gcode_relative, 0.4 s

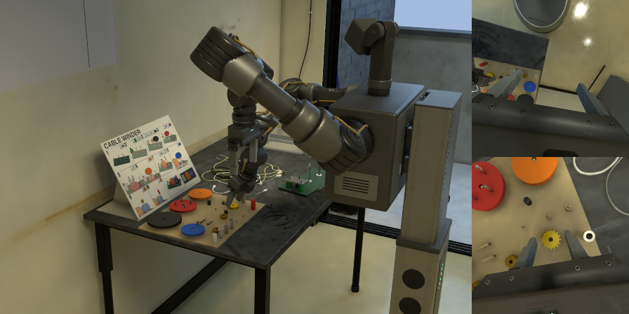R 581 -149 37, 42 -7 -91, -16 -99 0, 55. L 377 174 324, 0 0 -100, 0 100 0, 110. Base. Camera -340 1594 925, 44 -83 -34, -89 -46 0

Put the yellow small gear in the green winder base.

T1 G91 G1 X0.2 Y0.1 Z-9.1
